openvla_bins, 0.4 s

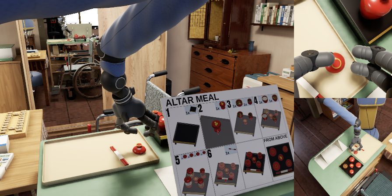R -20 124 938, 30 68 67, 94 -7 -35, 26, tips 0 -25 159, 15 23 160, -15 24 161. Base. Camera 502, 0 -95 -33

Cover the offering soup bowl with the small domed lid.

127 129 127 128 128 128 43 128 128 128 128 128 128 128 128 128 128 128 128
